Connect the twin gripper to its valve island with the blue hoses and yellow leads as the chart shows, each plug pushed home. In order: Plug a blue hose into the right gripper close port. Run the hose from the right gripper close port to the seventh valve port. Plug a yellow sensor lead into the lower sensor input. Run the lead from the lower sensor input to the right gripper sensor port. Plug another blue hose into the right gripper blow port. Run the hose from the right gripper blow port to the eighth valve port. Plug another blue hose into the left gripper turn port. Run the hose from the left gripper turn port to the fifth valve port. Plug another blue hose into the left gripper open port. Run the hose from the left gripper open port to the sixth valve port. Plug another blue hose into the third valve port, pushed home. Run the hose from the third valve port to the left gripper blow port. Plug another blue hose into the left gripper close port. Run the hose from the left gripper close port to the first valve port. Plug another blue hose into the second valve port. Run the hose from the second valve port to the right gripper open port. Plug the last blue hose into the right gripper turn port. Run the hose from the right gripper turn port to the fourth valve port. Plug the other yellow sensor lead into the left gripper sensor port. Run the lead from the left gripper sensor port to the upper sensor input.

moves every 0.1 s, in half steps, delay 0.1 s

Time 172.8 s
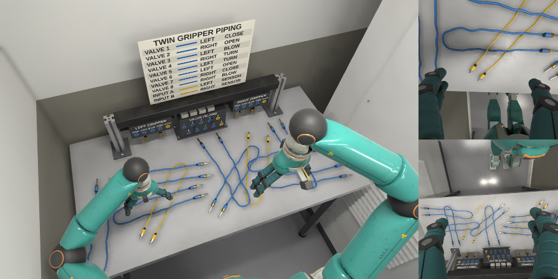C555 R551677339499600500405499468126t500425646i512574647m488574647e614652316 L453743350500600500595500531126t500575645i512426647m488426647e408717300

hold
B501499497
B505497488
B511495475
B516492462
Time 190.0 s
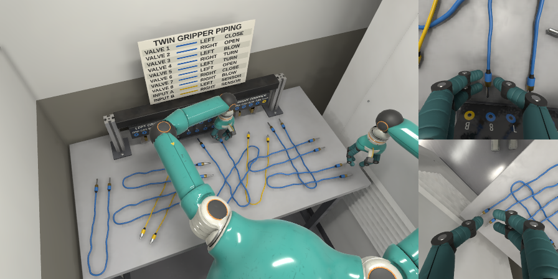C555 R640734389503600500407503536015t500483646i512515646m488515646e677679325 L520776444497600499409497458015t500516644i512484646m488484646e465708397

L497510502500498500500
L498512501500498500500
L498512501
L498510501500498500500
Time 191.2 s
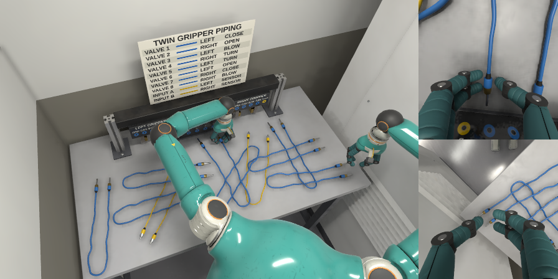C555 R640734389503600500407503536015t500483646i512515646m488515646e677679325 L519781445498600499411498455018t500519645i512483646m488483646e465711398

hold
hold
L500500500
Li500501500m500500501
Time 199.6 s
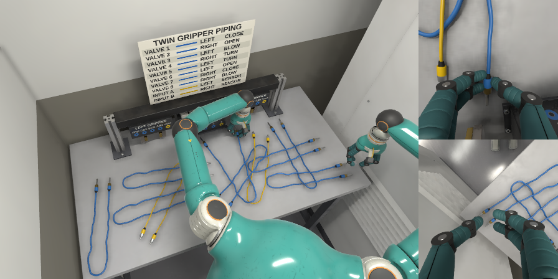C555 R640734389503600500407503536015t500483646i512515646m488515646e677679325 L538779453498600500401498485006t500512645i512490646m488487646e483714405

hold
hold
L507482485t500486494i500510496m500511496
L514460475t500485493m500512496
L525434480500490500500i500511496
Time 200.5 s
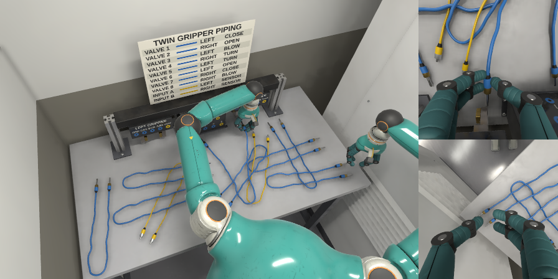C555 R640734389503600500407503536015t500483646i512515646m488515646e677679325 L545761449498600500404498473006t500512645i512490646m488487647e487707406

L525464524
L512484516500498500500
hold
hold
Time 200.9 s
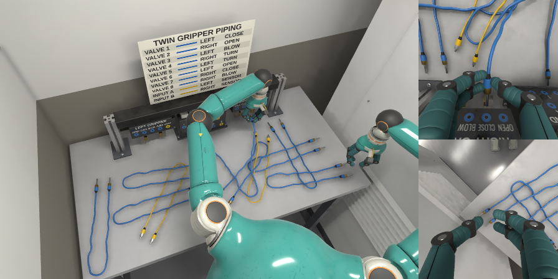C555 R640734389503600500407503536015t500483646i512515646m488515646e677679325 L551752453497600499406497466006t500512645i512490646m488487647e496703407

hold
L495498511
L489496520500502500500
L487496524500504500500
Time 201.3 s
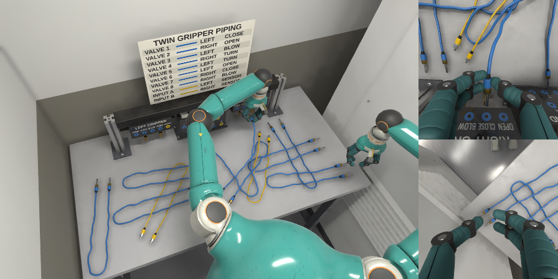C555 R640734389503600500407503536015t500483646i512515646m488515646e677679325 L550752455497600499406497466006t500512645i512490646m488487647e496703407

L487498524500504500500
L491502519t500493497i500506498
L502500499t500505504i500497503m500497503
Lt500504504i500499503m500499503
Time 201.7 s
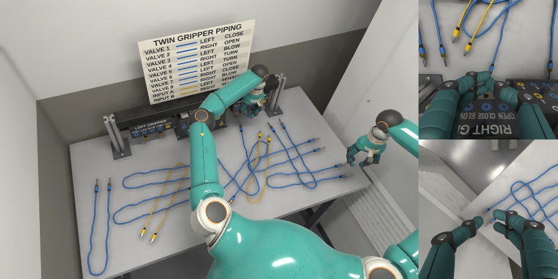C555 R640734389503600500407503536015t500483646i512515646m488515646e677678325 L548752459498600499405497468000t500502641i512496643m488495643e498703407

Lt500502503i500500502
Lt500502501i500499500m500499500
Lt500494497i500505498m500505498
Lt500489494i500509496m500509496
L495492496502502499500t500492496i500507497m500506497
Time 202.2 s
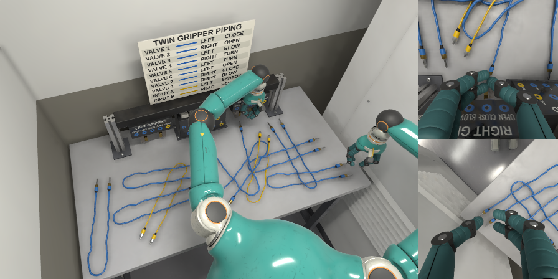C555 R640734389503600500407503536015t500483646i512515646m488515646e677679325 L549752458497600499405497468000t500506645i512494646m488494646e497703407

L490480493504508499500t500500499i500500499m500500499
L489504488509518499500t500506502i500495501m500495501
L493550483513526501500t500507502i500494502m500495502
L493584483514530502500
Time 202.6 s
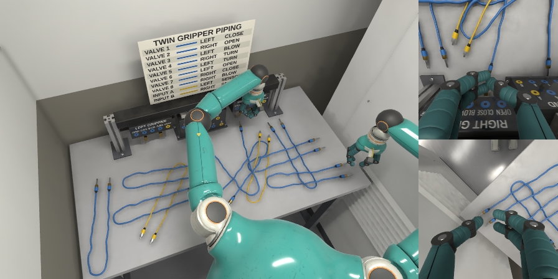C555 R640734389503600500407502536015t500483646i512515646m488515646e677679325 L547752456498600504403499477000t500507644i512494646m488494645e490704406

L492594486514532502500i500497501m500497501
L488584504510522500500t500510500i500490500m500490500e476530497
L484564526503510498500t500512500i500488500m500488500
L483542539
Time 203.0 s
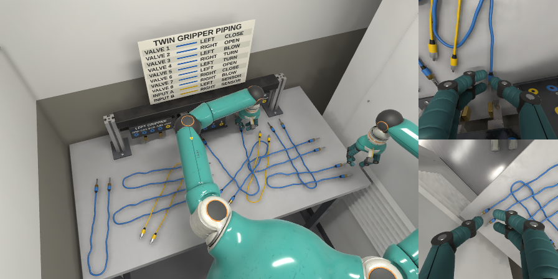C555 R640734389503600500407503536015t500483646i512515646m488515646e677679325 L545769455498599513400499495006t500512645i512489647m488489647e485710406

L485530535i500495500
L493514522
L496506508502500499500
hold
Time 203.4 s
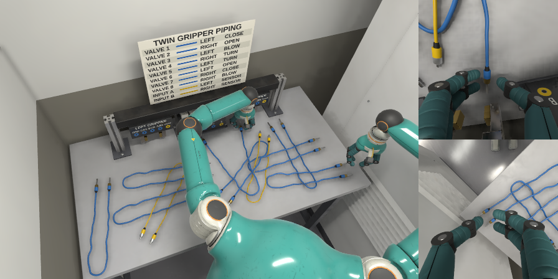C555 R640734389503600500407503536015t500483646i512515646m488515646e677679325 L543776462499599513400500496025t500522645i512479647m488479647e486713406

hold
L503500498493498497500t500499500i500502500m500502500
L504504495485496493500t500498499i500502499m500502499
L504506495481494494500t500494498i500505498m500505498
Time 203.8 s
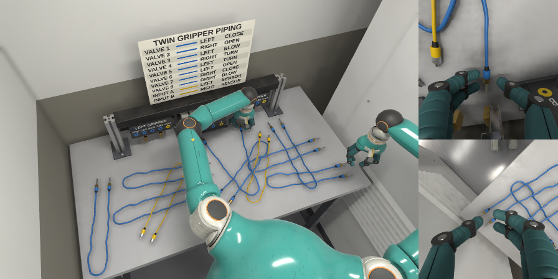C555 R640734389503600500407503536015t500483646i512515646m488515646e677679325 L543776461501600510400502495025t500522645i512480647m488480647e487714406

L504508495484494494500t500499500i500502500m500501500
L502516496490496497500t500495499i500504499m500504499
L499526498t500492497i500507498m500507498
L500526500t500500501i500501500m500500501
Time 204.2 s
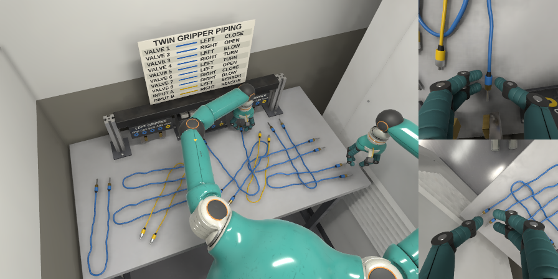C555 R640734389503600500407503536015t500483646i512515646m488515646e677679325 L543779460504600500400504491016t500517644i512484646m488483646e489717407

L500520500t500504502i500497501
L500512500
Lt500499501i500502501m500503500
Lm500505500
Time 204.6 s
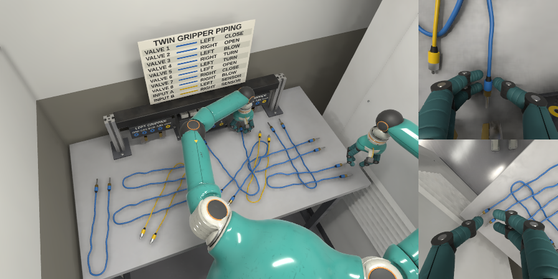C555 R640734389503600500407503536015t500483646i512515646m488515646e677679325 L543781460504600501400504491015t500516644i512483646m488483646e489718407

hold
Lt500498501i500505500m500505500
Lt500503501i500505500m500499500
Li500505500m500499500
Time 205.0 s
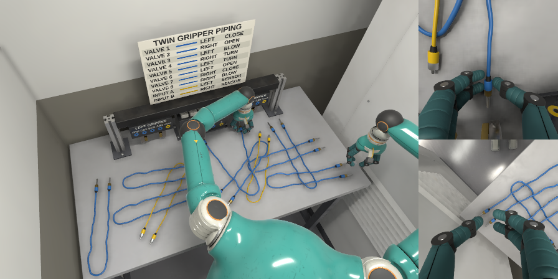C555 R640734389503600500407503536015t500483646i512515646m488515646e677679325 L543781460504600501400504491010t500515645i512487646m488487647e489718407

Li500505500
Lt500502501i500505500
Lt500502501i500502500
Lt500497499i500503498m500504498
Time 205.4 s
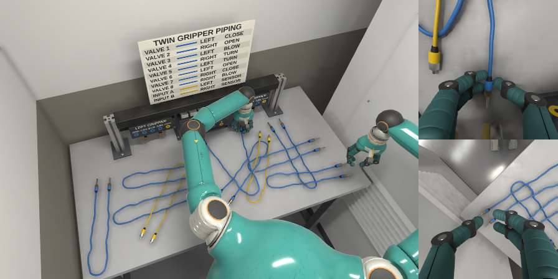C555 R640734389503600500407503536015t500483646i512515646m488515646e677679325 L544781460504600501400504491010t500516645i512492647m488486647e490718407

Lt500492497i500507497m500508497
L497508500t500490497i500508497m500509497
L502502499t500494498i500503498m500504498
L503496500t500502500i500493500m500496500
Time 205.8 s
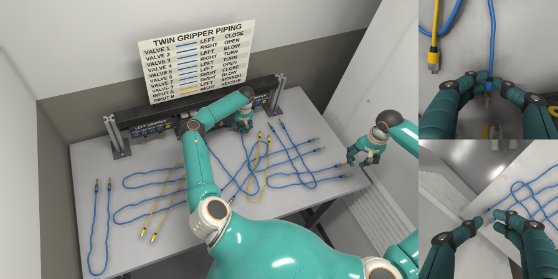C555 R640734389503600500407503536015t500483646i512515646m488515646e677679325 L543781460504600500400504491007t500515644i512493646m488489646e489718407

L503494500t500507501i500487500m500491501
Lt500508502i500487501m500491501
L500488500i500491501
L500480500t500502500i500496500
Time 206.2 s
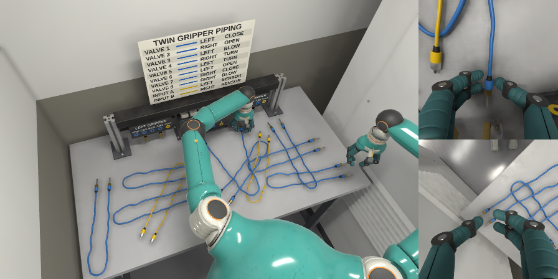C555 R640734389503600500407503536015t500483646i512515646m488515646e677679325 L544781460504600500400504491021t500520645i512483646m488482646e490718407

L500476500i500499500m500499500
L500478500
L500486500
hold
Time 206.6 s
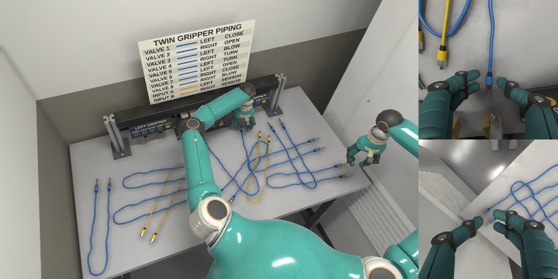C555 R640734389503600500407503536015t500483646i512515646m488515646e677679325 L544776460504600500400504491026t500522645i512479647m488479647e489716407

hold
L500510500501500504500t500497500i500503500m500503500
L497520500499502508500i500503499m500503499
L497526500i500503500m500503500
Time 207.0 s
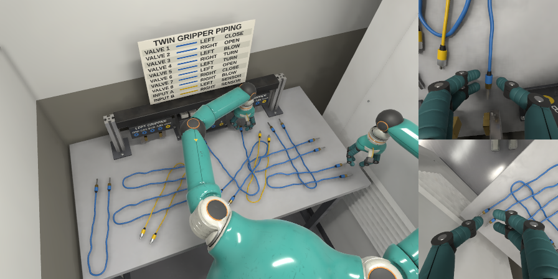C555 R640734389503600500407503536015t500483646i512515646m488515646e677679325 L544777460502600500400502491023t500521645i512480647m488480647e490715407

L498524501500500503500t500497499i500503499m500503499
L500522500t500493497i500506498m500506498e503502500
L502518499t500498500i500501500m500501500
L500510500t500496499i500503499m500503499
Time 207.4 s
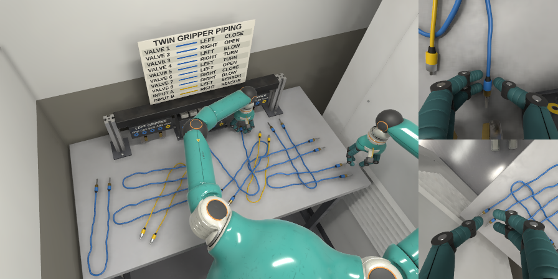C555 R640734389503600500407503536015t500483646i512515646m488515646e677679325 L543782460500600500400500492012t500515643i512485645m488485645e492717407

Lt500504502i500496502m500496502
Lt500500502i500500502m500500502
Lt500499502i500501502m500501502
Lt500498501i500502501m500502501
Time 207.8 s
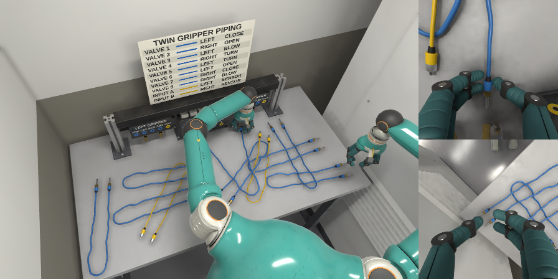C555 R640734389503600500407503536015t500483646i512515646m488515646e677679325 L543781460500600500400500492012t500515645i512486646m488486646e492717407

Lt500496500i500504500m500504500
Lt500501500i500505500m500505500
Lt500501500m500500501
Li500505500m500499500
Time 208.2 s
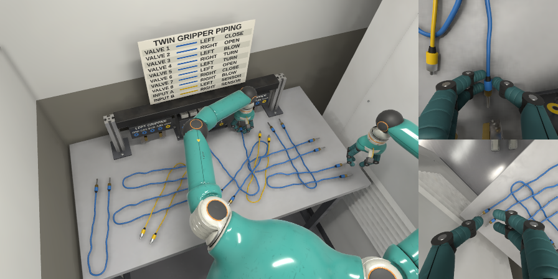C555 R640734389503600500407503536015t500483646i512515646m488515646e677679325 L544781460500600500400500492009t500515645i512490647m488488647e492717407

Li500505500
Li500505500
Lt500497499i500502499m500503499
Lt500492497i500505498m500507498
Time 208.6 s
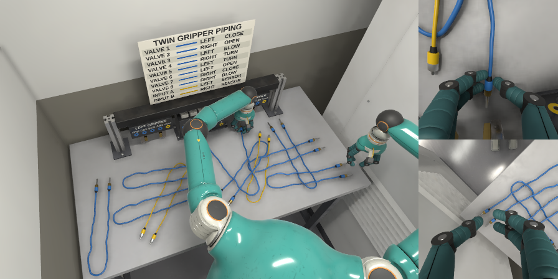C555 R640734389503600500407503536015t500483646i512515646m488515646e677679325 L544781460500600500400500492009t500516645i512492647m488487647e492717407

Lt500487495i500508496m500511496
L497508500t500485493i500511495m500512495
L497506500
Lt500486494
